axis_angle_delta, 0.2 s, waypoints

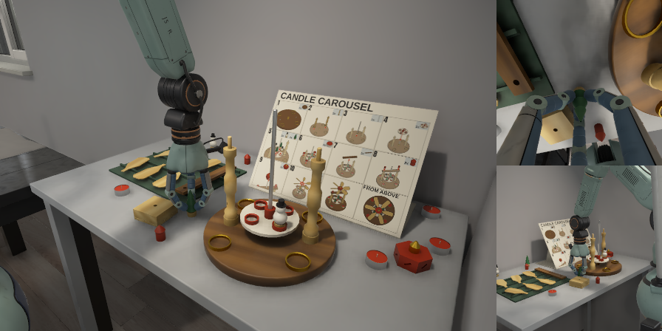R 417 -31 34, 0 0 -100, -77 -64 0, 17, tips 0 -15 146, 15 8 147, -15 8 147. Base. Camera -28 -480 399, 76 50 -40, 55 -83 1

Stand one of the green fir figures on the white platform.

position: 0.0 0.0 1.6; gripper: 0.1; thumb: 0.0 1.0 -0.4; index: -1.2 -0.7 -0.6; middle: 1.2 -0.7 -0.6
base: 0.1 0.0 0.0
